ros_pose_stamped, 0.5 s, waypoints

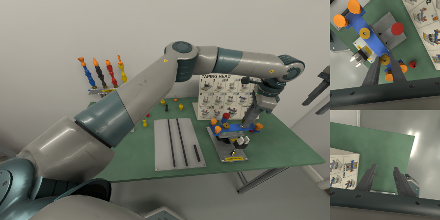R 773 -396 241, 0 0 -100, -86 -51 0, 50. L 628 -152 169, 0 0 -100, 100 3 0, 27. Base. Head 26 42. Camera 133 34 578, 66 33 -67, 44 -90 0
right_pose: {position: {x: 0.7731, y: -0.3956, z: 0.2406}, orientation: {x: -0.869, y: 0.495, z: 0.000, w: 0.000}}
right_gripper: {position: 0.0505}
left_pose: {position: {x: 0.6280, y: -0.1521, z: 0.1692}, orientation: {x: -0.697, y: -0.717, z: 0.000, w: 0.000}}
left_gripper: {position: 0.0272}
base: {forward: 0.0000, left: 0.0000, turn_left: 0.000}
head: {pan: 0.453, tilt: 0.733}

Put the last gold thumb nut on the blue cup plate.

right_pose: {position: {x: 0.7730, y: -0.3957, z: 0.2406}, orientation: {x: -0.869, y: 0.495, z: -0.001, w: 0.001}}
left_pose: {position: {x: 0.6285, y: -0.1523, z: 0.1635}, orientation: {x: -0.697, y: -0.717, z: 0.000, w: 0.000}}
left_gripper: {position: 0.0213}
